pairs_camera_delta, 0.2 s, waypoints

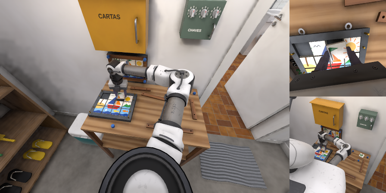R -165 -13 761, 0 65 76, 100 2 -1, 53. Base. Camera 633, 0 -65 -76

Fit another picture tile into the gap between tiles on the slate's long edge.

position x=-7 y=+0 z=+8 rotation rx=+0.3 ry=+4.0 rz=+4.5 grip=-10
